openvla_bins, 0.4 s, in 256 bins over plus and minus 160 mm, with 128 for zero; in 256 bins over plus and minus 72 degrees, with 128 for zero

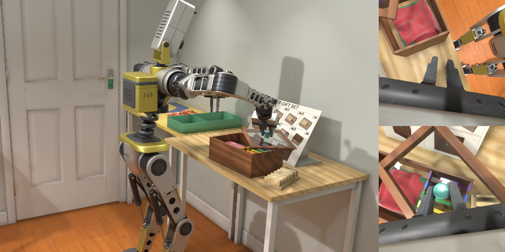R 357 34 1972, 22 67 71, 90 14 -42, 29. L 128 -83 2199, -6 96 -28, -100 -5 2, 18. Base. Camera 686, 4 -97 -25

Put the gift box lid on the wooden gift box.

69 118 166 130 81 116 44 128 128 128 128 128 128 42 128 128 128
